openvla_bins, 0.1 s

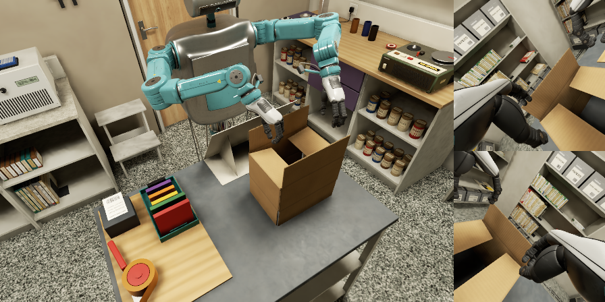R 148 -46 908, 18 73 66, 65 41 -64, 8, tips 15 35 125, 21 58 125, 4 59 125. L 351 -114 964, 7 79 61, -24 -58 78, 69, tips 15 -5 125, 22 -88 125, 4 -89 125. Base. Camera 972, -7 -72 -69

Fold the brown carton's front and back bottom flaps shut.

128 116 138 136 133 120 24 128 128 128 128 128 128 128 128 128 125 135 122 123 135 139 171 128 128 128 128 128 128 128 129 128 128 128 128
